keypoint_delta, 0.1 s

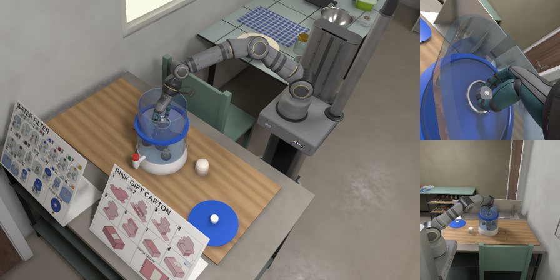R -68 1088 1037, 0 100 0, -63 0 -78, 28, tips 13 17 104, 20 57 105, 6 58 105. Base. Camera 1317, 9 75 66, 99 -11 0

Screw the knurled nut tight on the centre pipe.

R500500500491501487509501514t501510498i499496498m500494498 B500500500
